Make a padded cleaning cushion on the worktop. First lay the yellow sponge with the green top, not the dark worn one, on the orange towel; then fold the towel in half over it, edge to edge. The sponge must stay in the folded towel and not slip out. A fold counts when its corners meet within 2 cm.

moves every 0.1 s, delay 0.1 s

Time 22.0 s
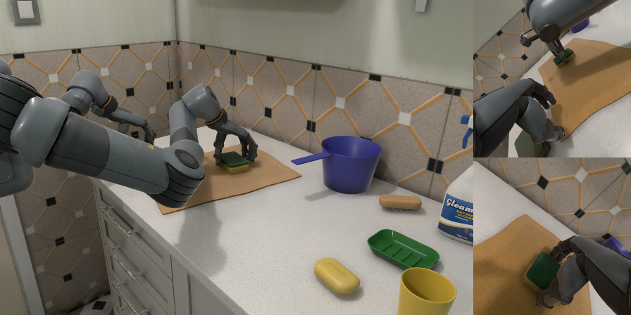C524 R499613506500600500586500551078t517499623i528594625m506594624r483594621e474578403 L431603499503600502413504450048t517485624i526421625m506421624r485421621e332603498

R500485500
R498477498e506491500
R495469494e507490498
R487471482501501499500e506498488
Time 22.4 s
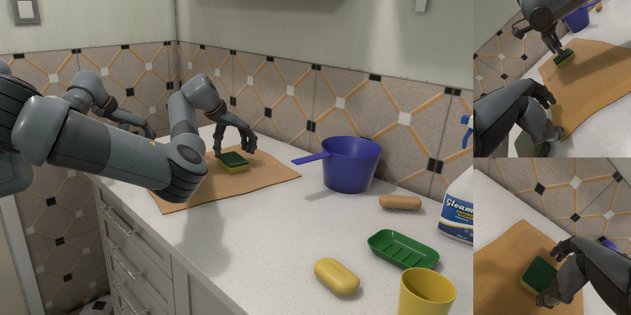C524 R499605505500600500586500551078t517499623i528594625m506594624r483594621e475576404 L431603499503600502413504450048t517485624i526421625m506421624r485421621e332603498

R477479469e505506477
R470489460e503512470
R468496457e500514468
R468500456499500499500e498515467
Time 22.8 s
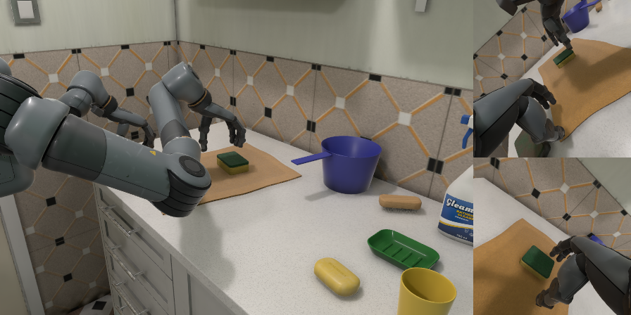C524 R488597491501600501587498550078t517499623i528594625m506594624r483594621e477578395 L431603499503600502413504450048t517485624i526421625m506421624r485421621e332603498

R468501457e496513468
R467501456500500500500e495512468
R467501456500500500500e494511469
R467504457e492510470
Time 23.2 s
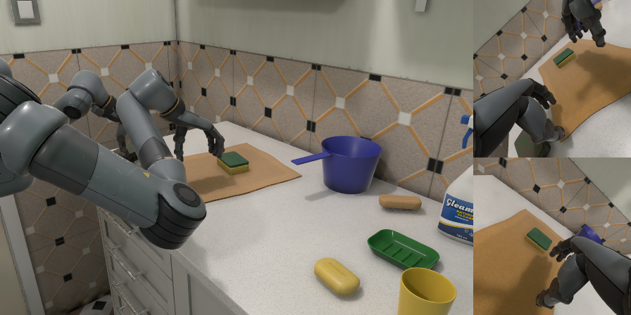C524 R474596472503600502587497550078t517499623i528594625m506594624r483594621e476584380 L431603499503600502413504450048t517485624i526421625m506421624r485421621e332603498

R468507458499500500500e489510470
R472511465e473527475
R479514474499500500500e444551486
R485513481e434551492
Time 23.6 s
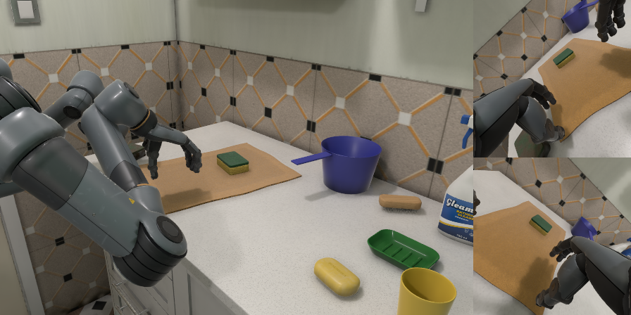C524 R462599456503600503586496550078t517499623i528594625m506594624r483594621e469591367 L431603499503600502413504450048t517485624i526421625m506421624r485421621e332603498

R489512486499501499500e442536493
R493507492e465518496
Re487506499
hold
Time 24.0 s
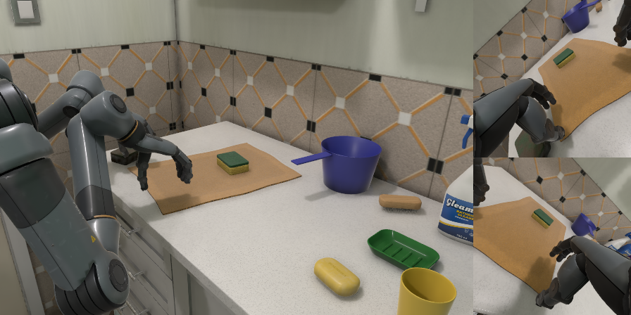C524 R458603451504600502587495549078t517499623i528594625m506594624r483594621e446607364 L431603499504600502413504450048t517485624i526421625m506421624r485421621e332603498

hold
R500505500t500503500i500498500m500498500r500499500e496502498 L500504500
R500510500t500508500i499492500m500492500r501494500e490504494 L500509500
R500514500t500513500i499487500m500488500r501489500e484505492 L500513499
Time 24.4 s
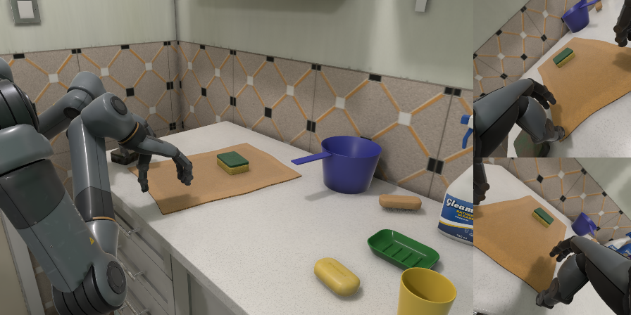C524 R458605451504600502587496549076t517501623i528593625m506593624r483594621e445607364 L431604499503600502413504450048t517485624i526421625m506421624r485421621e332603498

R500516499t500513500i499488500m500488500r501489500e487503490 L500515499
R501517499t500508500i500496500m500498500e492501488 L500517499
R501517499t500501500i500499500m500499500r500499500 L500517499
R500515500t501500500i500499500m500499500r500496500 L500514499
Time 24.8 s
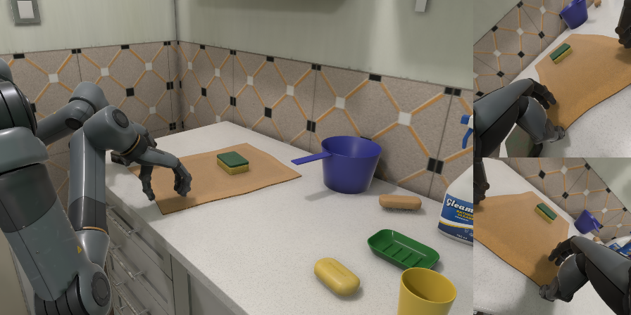C524 R459612451504600502587496549052t517513623i527581625m506582624r484583621e440609360 L432611499503600502413504450048t517485624i526421625m506421624r485421621e328603496

R500511500t501512499i499491500m500495500 L500511500
R500508500t500501500i500498500m500498500r500498500 L500508500
R500506500t500505500i500497500m500498500r500499500 L500506500
R500504500t499495500i500503500 L500504500
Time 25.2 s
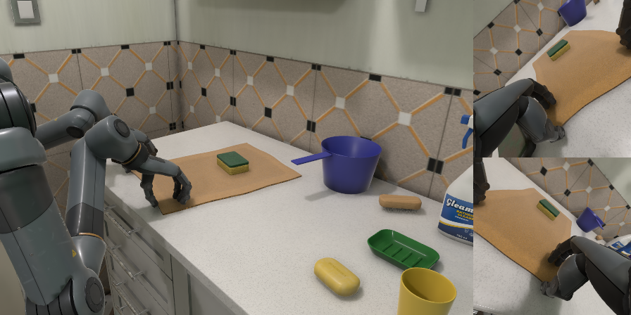C524 R459616451504600502587496549044t517518623i526577625m506580624r484580621e438608356 L432616499503600502413504450048t517485624i526421625m506421624r485421621e326604494

R500503500 L500503500
hold
L500502500
hold
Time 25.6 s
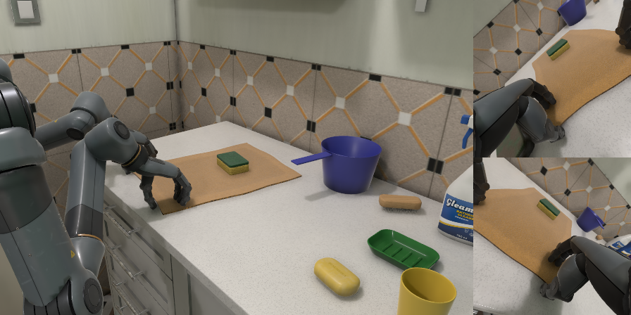C524 R459617451504600502587495549047t517515623i526578625m506579624r484580621e438608356 L432616499504600503413505450048t517485624i526421625m506421624r485421621e325604494

Ri500502500
Rt500502500i500498500m500497500r500497500 Lt500497500i500502500m500502500r500503500
R501502500t500505500i500495500m500495500r500495500 L501502500t500495500i500505500m500505500r500505500
R502502500r500495500 L501503501
R502502501i500495500m500495500r500494500 L501503501t500495500i500505500m500505500r500505500
Rt500504500i500495500m500495500r501494500 L501503501t500495500i500505500m500504500r500505500
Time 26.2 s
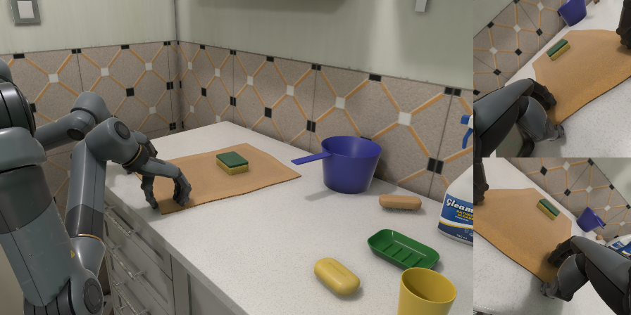C524 R459617451504600503587495549041t517518623i526575625m506576624r485575621e438608356 L432616499504600503413505450041t517483624i526425625m506425624r485425621e326604494

R502502501i500495500r501494500 L502503501i500505500m500504500r500505500
Rt500504500i500495500m500495500r501494500 Lt500495500i500505500m500504500r500505500
R502502501t500504500i500495500m500495500r501494500 L501503501t500495500i500505500m500504501r500505500
Ri500495500r501494500 L501503501t500494500i500505500m500504501r500505500
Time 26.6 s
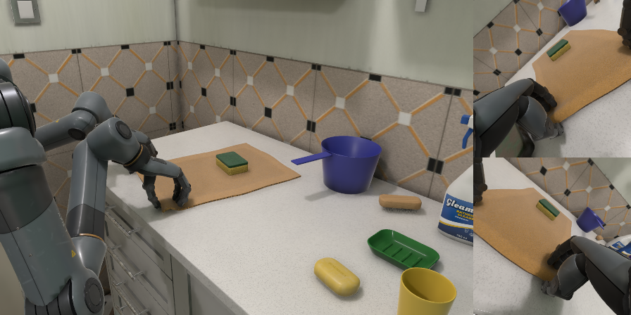C524 R460617451504600503587495549033t517521623i526570625m506571624r486568621e438608356 L433616499504600503413505450034t517479624i526429625m506429624r485431621e326604494

R501502501t500504500i500495500m500495500r501494500 L501503501t500494500i499505500m500505500r500505500
R501503501t500504500i499495500m500495500r501494500 L501503501t500494500i499506500m500505500r500505500
R501503500t500504500i499494500r501494500 Lt500495500i499506500m500505500r500505500
R501502500t500504500i499494500m500495500r501494499 L500503501t500494500i499506500m500505500r500505500
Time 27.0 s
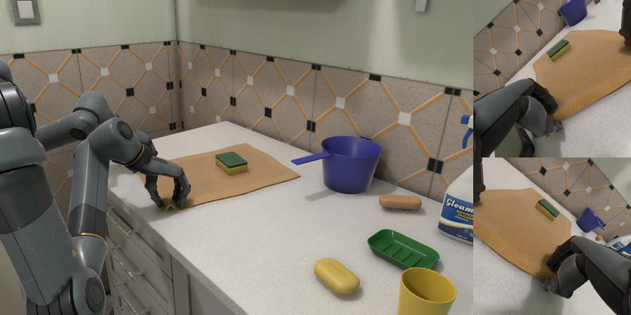C524 R460617451505600503587495549024t517525623i525565625m506566624r486560621e438608356 L433616500504600503413505450022t517472624i525434625m506434625r486437621e327604495

R501503500t500504500i499494499m500495500r501494499 L501504501t500494500i499507500m500505500r500505500
R501503500t500504500i499493499r501494500 L501504501t500494499i499507499m500505500r500505500
R501503500t500504500i499494499m500495500 Lt500494499i499508499m500505500r500506500
R501503501t500505500m500496500r500495500 L500504501t500494499i499507499m500505500r501506500
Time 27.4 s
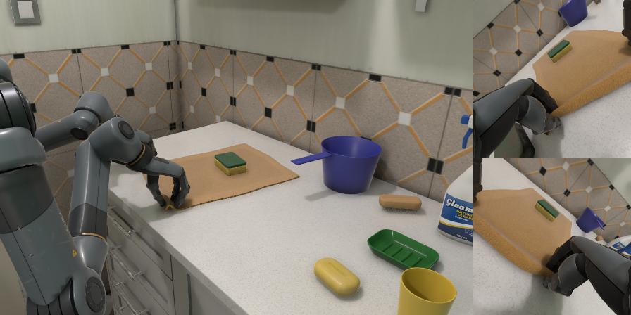C524 R461617452504600503587495549014t517529623i525559625m506560624r487554621e439608357 L434616500505600503413505450009t517466624i525440625m506439625r487443621e327604495

Rt500505500i500496500m500496500r500495499 L501504501i499506500m500505500r501506500
R501502500t500505500i500496500m500496500 L501503501t500495500i499506500m500505500r501506500
R502497501t500505500i500496500m500496500r500497500 L501499501t500499500i500501500m500505500
R503492501t500506500i499495500m500496500 L502494502i500500499m500506499r500503499
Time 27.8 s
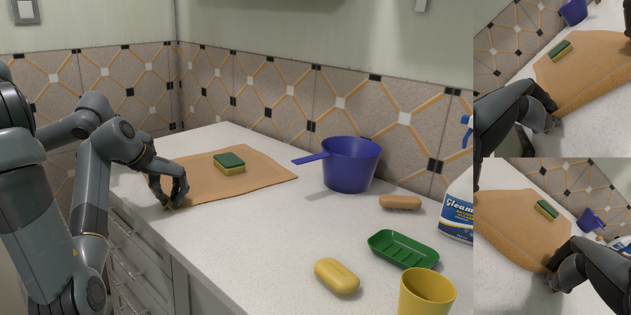C524 R461617452504600503587495549007t516533624i524555625m506556624r487549621e439608357 L434616500504600503413505450005t516466625i524445626m506443625r487450622e328604495

R504486502t500507499i499494499m500495500 L504486503m500506499
R504480502i499493499m500495500 L504480503m500506499
R504477503t501504499m500494500 L505477502m500506499
R504478503t501507499i500497499m500498499e511499516 L505478502t502484495i499508497m500504497
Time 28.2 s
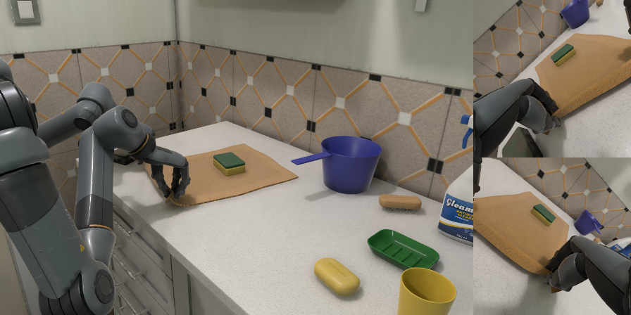C524 R463610453504600502587495549004t516533625i524553626m506553626r487548621e441609361 L436610501503600502413504450005t516467625i524444625m506448625r487452620e332604497

R503487501t502520494i499490496m500495497 L503486502t503471489i499515494m500506495
R502495500t504532488i499484493m500492495 Lt505463483i498520491m500509494
Rt505539482i498478490m500488493
hold
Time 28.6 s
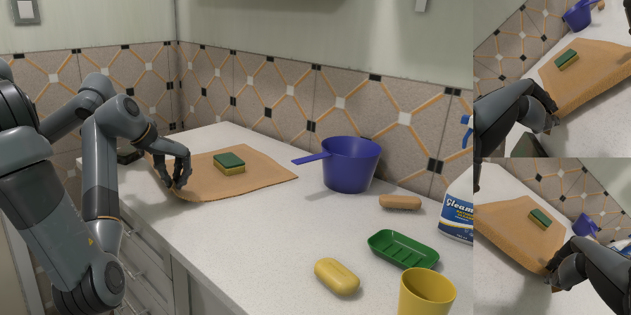C524 R464605454504600502587495549002t516534625i524552625m506553626r487548621e444608366 L437605502504600502413504450001t516464624i524447624m506446625r487452621e337603499

hold
hold
R508490504 L507490505
R516478509m500488494 L516479509
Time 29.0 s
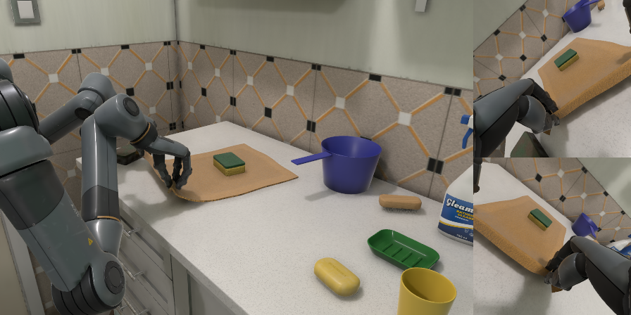C524 R464605454504600502587496549001t516535625i524552625m506553625r487547621e444608366 L437604502503600502413504450001t516464624i524447624m506446625r487452621e337603499

R524470514 L524471514500500499500
R530466517 L530467518
R534467519501500499500 L533467520
R536469520 L535469521501501499500
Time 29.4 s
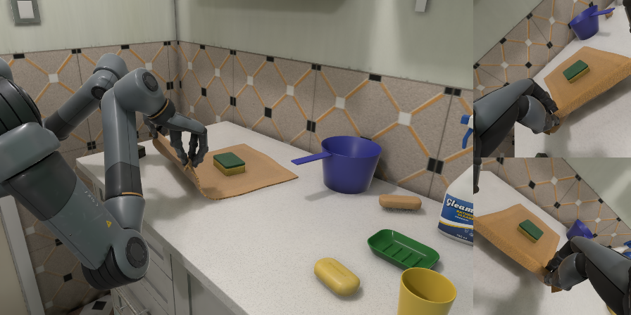C524 R476591460504600502587495549001t516535625i524552625m506553625r487547621e451606379 L448591509504600502413505450001t516464624i524447624m506446625r487452621e351600504

R538473521 L537474522
R541478523501500499500e523479522 L539479524
R544487524e521480515 L541488525501500498500
R545495524 L542496526
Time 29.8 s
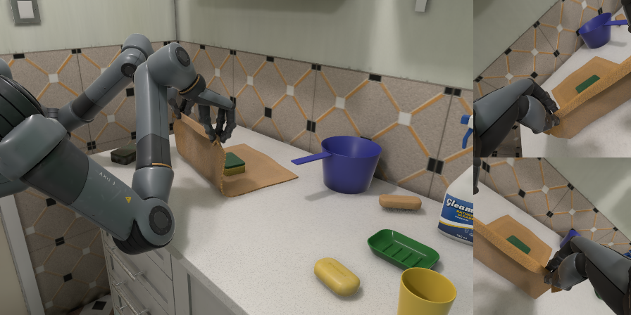C524 R493580470505600503587494549001t516535625i524552625m506553625r487547621e461597392 L465580518505600503413506451001t516464624i524447624m506446625r487452621e369591510

R545504524501500498500 L542505526
R544512523 L541513525
R543520522501501498500 L539521524501500498500
R540526520 L536526524
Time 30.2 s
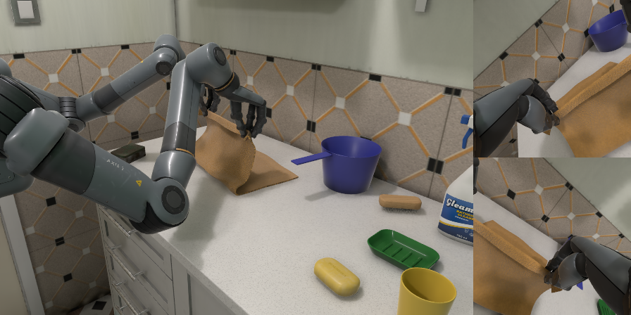C524 R512583481506600503587493549001t516535625i524552625m506553626r487547621e467590397 L484583529506600503413507451001t516464624i524447624m506446625r487452621e381582511

R536533518501500498500 L533533522502500498500
R532537516 L528538519
R526540512501500498500 L521539515
R519539508 L515537512
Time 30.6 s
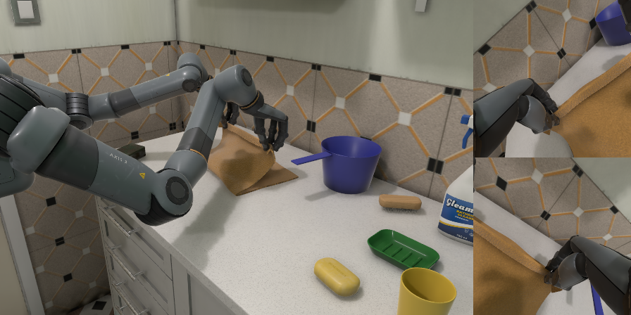C524 R527597490507600504587492549001t516535625i524552625m506553626r487547621e468587400 L498597538508600504413508452001t516464624i524447624m506446625r487452621e388579508

R512533504501501498500 L509532508
R508526502 L505526506502500499500
R505520500 L502520505
R504515499 L500516503
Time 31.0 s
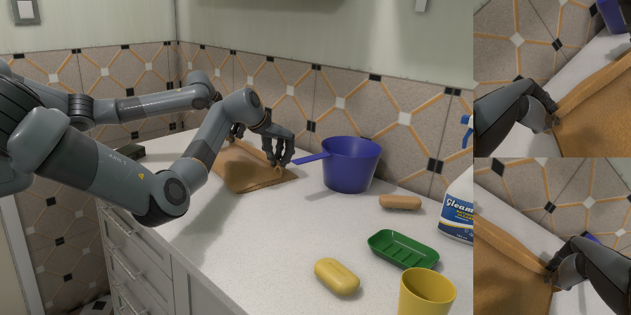C524 R532609493509600505587490548001t516535625i524552625m506553626r487547621e467588401 L503609541508600505413510452001t516464624i524447624m506446625r487452621e391579505

R502510498 L499510502
hold
hold
R501502498
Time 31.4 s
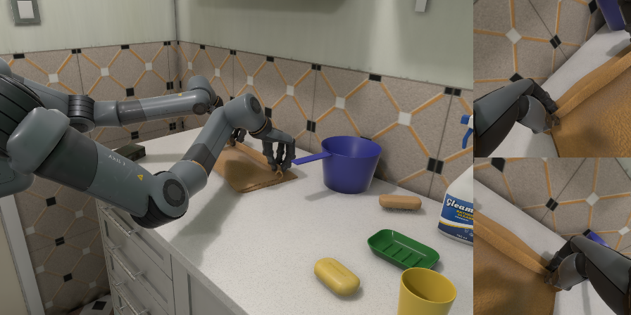C524 R532612493509599505587490548001t516535625i524552625m506553626r487547621e466589401 L504612541509599505413510452001t516464624i524447624m506446625r487452621e392579504

hold
L498503502500500500500
Rt505533486i499483493m500492496r500504501 Lt505471487i499513494m500508496r500497501
Rt502508498i501506501m500512501r499517503 L498502502t502495499i501492502m500489501r499485504
Rt501474502i503530503m500534502r496543502 Lt501528502i503467503m500466501r496459503
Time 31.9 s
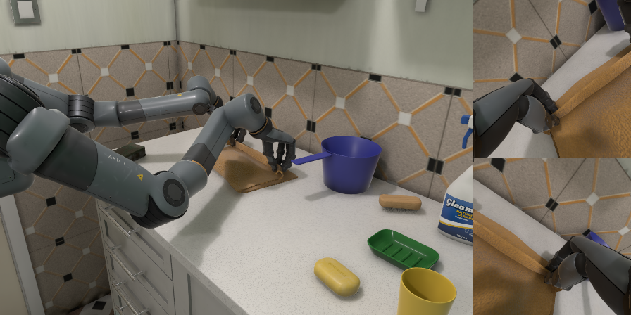C524 R532612493509599505587490548001t516535625i524552625m506553626r487548621e466589401 L504612541509599505413510452001t516464624i524447624m506446625r487451621e392579504

Rt501459499i504544501m500545499r496545499 Lt501539500i504460501m500461500r496457500
Rt501455497i504542498r497532498 Lt500542499i503465499m500469499r497468498
Rt500475497i502525497 Li502479497m500483498
Rt500492498i501513497r499507498 Li501491498m500491498r499491498
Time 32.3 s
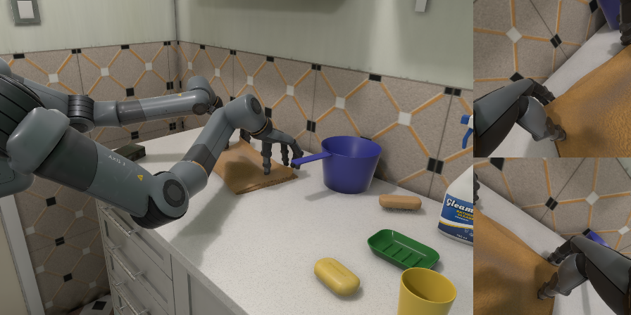C524 R533612492509599505587490548073t517501625i527587628m506595626r483593623e466589401 L503612541509599505413510452070t517496625i528409626m506409626r483409623e391579505

Lm500495499
Lt500501500
R500499500
hold
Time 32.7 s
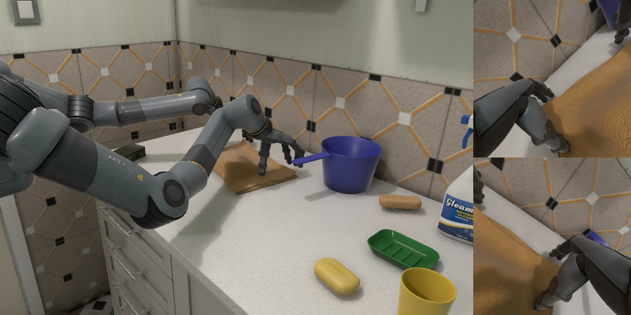C524 R533613492509599505587490548088t517493623i528595627m506600625r483600621e466589401 L503612541509599505413510452090t517507623i528400625m506400625r483400621e391579505

L500499500
hold
hold
R500499500 L500499500
